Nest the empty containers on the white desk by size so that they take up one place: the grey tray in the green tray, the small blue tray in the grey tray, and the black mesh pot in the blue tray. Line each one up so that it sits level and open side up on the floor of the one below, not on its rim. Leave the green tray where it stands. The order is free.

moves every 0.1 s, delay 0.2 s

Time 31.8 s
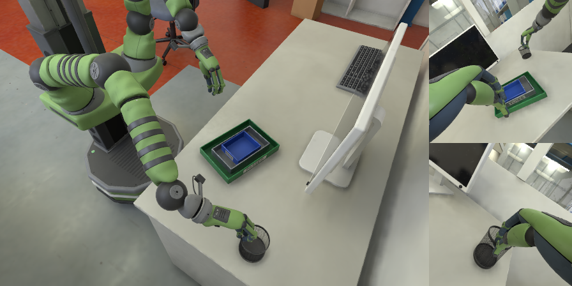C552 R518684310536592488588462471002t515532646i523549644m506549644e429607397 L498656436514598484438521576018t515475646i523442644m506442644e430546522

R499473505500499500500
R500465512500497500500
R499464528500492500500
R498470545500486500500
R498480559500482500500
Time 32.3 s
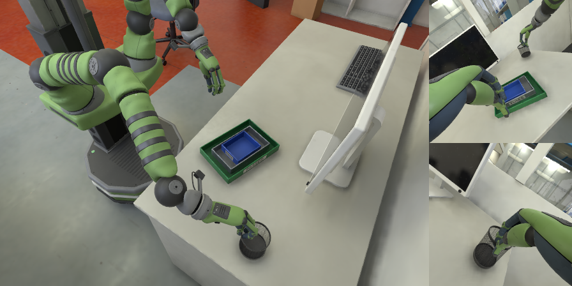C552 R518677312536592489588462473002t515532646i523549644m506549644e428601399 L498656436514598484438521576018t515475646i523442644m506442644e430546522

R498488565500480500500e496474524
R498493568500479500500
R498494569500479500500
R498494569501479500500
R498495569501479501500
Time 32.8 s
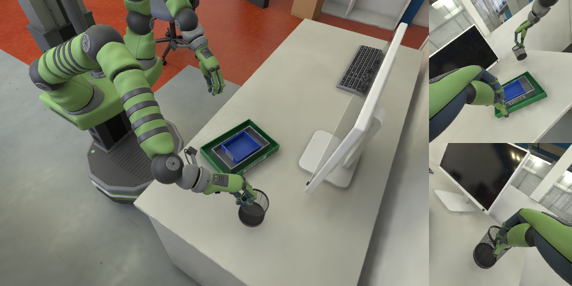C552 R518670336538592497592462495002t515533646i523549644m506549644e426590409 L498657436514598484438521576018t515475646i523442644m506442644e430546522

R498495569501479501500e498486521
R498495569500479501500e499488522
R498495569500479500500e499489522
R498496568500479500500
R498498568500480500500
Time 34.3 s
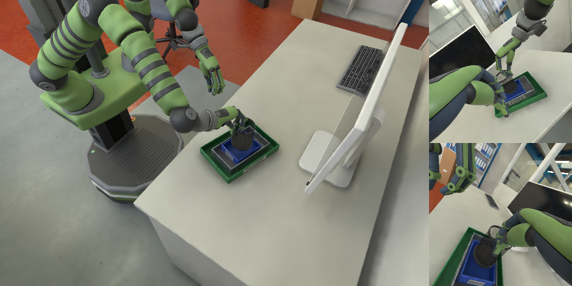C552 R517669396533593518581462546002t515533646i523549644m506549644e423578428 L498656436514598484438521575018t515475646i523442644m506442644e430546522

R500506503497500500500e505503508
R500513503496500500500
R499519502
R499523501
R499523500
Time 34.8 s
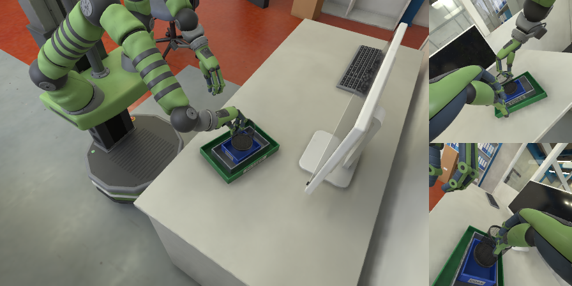C552 R517672397533593515581464547002t515533646i523549644m506549644e425579430 L498656436514598484438521575018t515475646i523442644m506442644e430546522

R499519500
R499514500
R499508501
hold
hold
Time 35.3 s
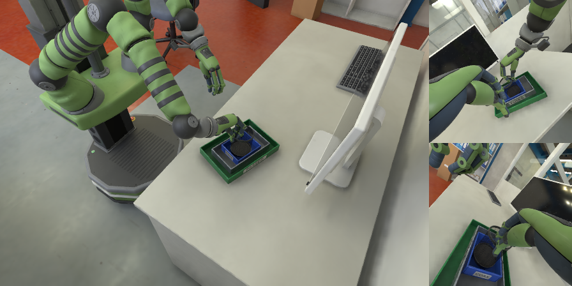C552 R517680397533593515581464547002t515533646i523549644m506549644e427583429 L498657436514598484438521575018t515475646i523442644m506442644e430546522

hold
R499500500t501507500i499496498m500497498
Rt500502500i500499499m500499499
Rt500499500i500501500m500501500
Rt500499500i500501500m500501500
Rt500498500i500502500m500502500
Rt500497500i500502500m500502500
Rt500493500i500506500m500506500
Rm500506499
hold
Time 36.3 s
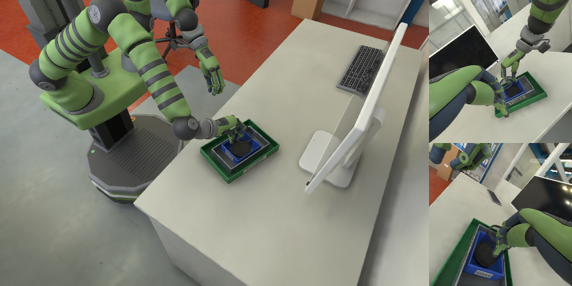C552 R517681397533593515581464547007t515530646i523553644m506552644e427583428 L498657436514598484438521575018t515475646i523442644m506442644e430546522

Rm500502500
R499498501
R499494501
R499488501t499496500i500502500m500502500
R499479500t499490500i500508500m500508500
R498470500t500486500i500513500m500513500
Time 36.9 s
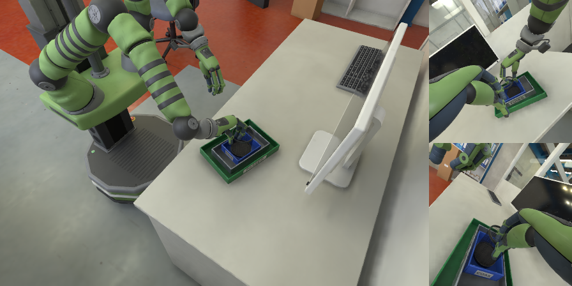C552 R517681397533593515581464547017t515526646i523557644m507558644e427582429 L498656436514598484438521575018t515475646i523442644m506442644e430546522

R493460498t500489500e485482506
R485453496e479476507
R473453494
R462455491
R454460489
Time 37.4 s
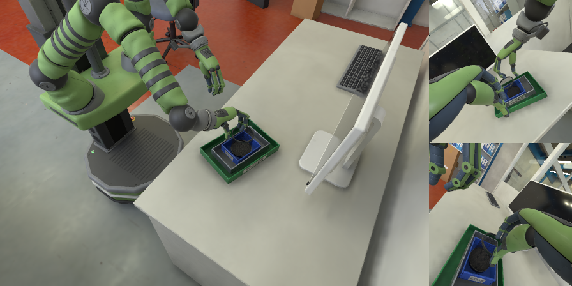C552 R515667396533593514581464547045t515511647i523571644m507571644e420574431 L498657436514598484438521576018t515475646i523442644m506442644e430546522

R450465488
R454471489
R462477491500500501500
R476485495
hold
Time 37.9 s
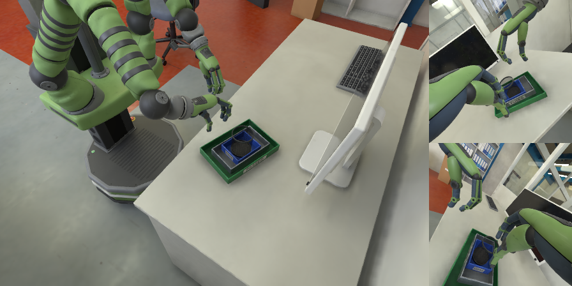C552 R497653392533593514580464547045t515511647i523571644m507571644e405562430 L498656436514598484438521575018t515475646i523442644m506442644e430546522

hold
hold
hold
hold
hold
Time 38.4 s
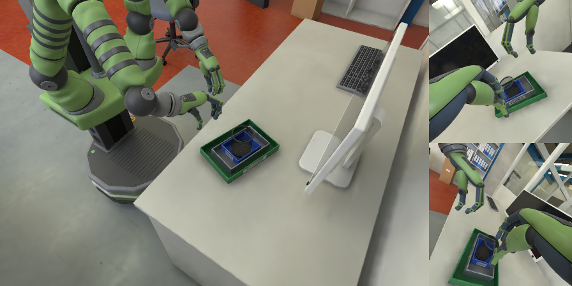C552 R493650390532593514581465547045t515511647i523571644m507571644e403560429 L498656436514598484438521575018t515475646i523442644m506442644e430546522

hold
hold
hold
R499499500
hold
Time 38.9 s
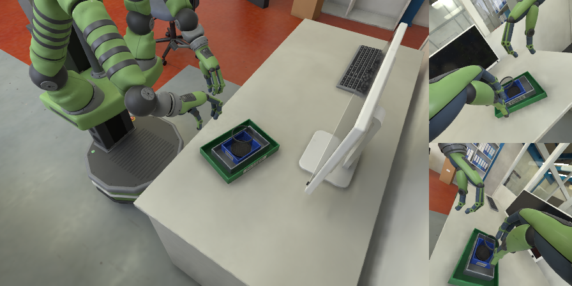C552 R493650390532593514581465547045t515511647i523571644m507571644e403560429 L498656436514598484438521576018t515475646i523442644m506442644e430546522

done
